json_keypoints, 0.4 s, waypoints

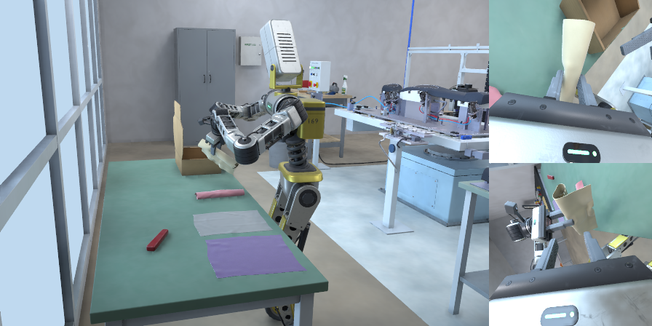R 336 -96 218, 1 90 -43, 0 -43 -90, 50. L 351 21 163, 8 -58 -81, -68 -63 38, 28. Base. Camera 424 1893 580, -10 -96 -25, -99 10 2
{"right": {"points": [335.1, -204.2, 269.0, 336.3, -80.7, 249.5, 336.1, -110.7, 186.0]}, "left": {"points": [340.9, 90.0, 260.9, 334.5, 5.5, 172.6, 366.9, 35.7, 154.3]}, "base": [0.0, 0.0, 0.000]}

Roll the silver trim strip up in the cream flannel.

{"right": {"points": [335.5, -195.7, 265.0, 336.6, -71.4, 252.2, 336.3, -97.8, 187.3]}, "left": {"points": [348.3, 110.8, 255.8, 340.8, 12.1, 185.0, 364.9, 36.0, 161.2]}}
